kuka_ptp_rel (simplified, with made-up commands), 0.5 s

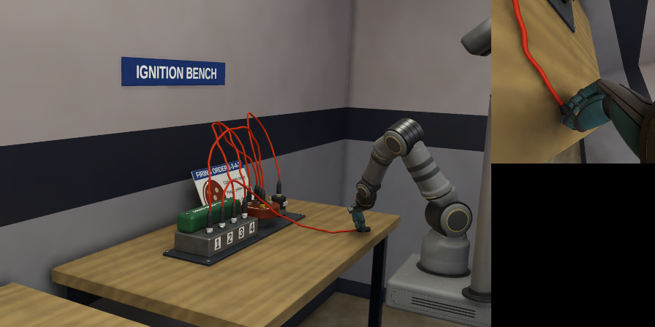R joints -38 30 -69 129 -5 8 24, 386 -246 16, -19 -23 -96, 70 -71 3, 12, tips 13 28 104, 18 52 105, 4 52 105. Torso joints 525. Base. Camera -188 1631 556, 48 -86 -16, -87 -50 3

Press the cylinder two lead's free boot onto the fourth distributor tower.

PTP_REL {A1 2.16, A2 -7.91, A3 -3.64, A4 -4.39, A5 4.22, A6 2.76, A7 3.25}
GRIP(0.0)
SET_middle({middle_x -0.2, middle_y -1.2, middle_z -0.5})
